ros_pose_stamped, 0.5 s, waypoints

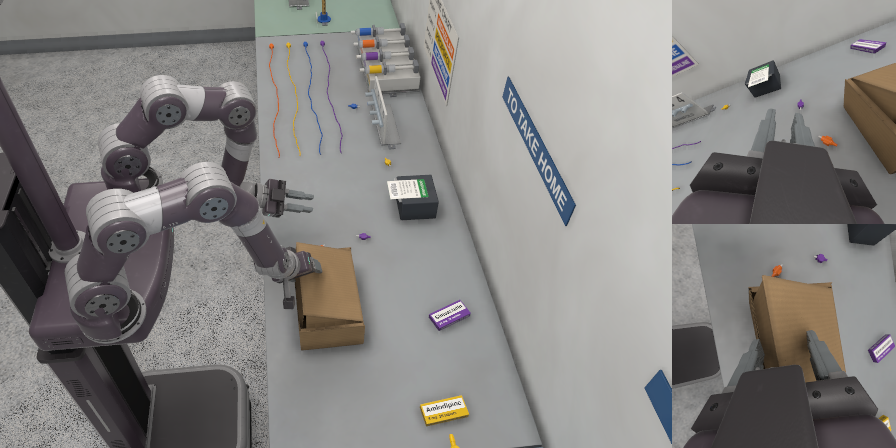R 457 20 983, 32 46 -83, 93 0 37, 63. L 483 251 990, 95 1 -32, -16 -86 -49, 25. Base. Camera 440 -893 2186, 7 66 -75, 99 -10 0
right_pose: {position: {x: 0.4575, y: 0.0196, z: 0.9826}, orientation: {x: -0.644, y: -0.707, z: -0.290, w: 0.035}}
right_gripper: {position: 0.0627}
left_pose: {position: {x: 0.4829, y: 0.2508, z: 0.9902}, orientation: {x: -0.783, y: 0.213, z: -0.562, w: 0.159}}
left_gripper: {position: 0.0253}
base: {forward: 0.0000, left: 0.0000, turn_left: 0.000}

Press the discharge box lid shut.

right_pose: {position: {x: 0.4432, y: 0.0200, z: 0.9641}, orientation: {x: -0.677, y: -0.695, z: -0.205, w: 0.129}}
right_gripper: {position: 0.0762}
left_pose: {position: {x: 0.5635, y: 0.3076, z: 0.9769}, orientation: {x: -0.724, y: 0.355, z: -0.527, w: 0.270}}
base: {forward: -0.0002, left: -0.0001, turn_left: 0.000}
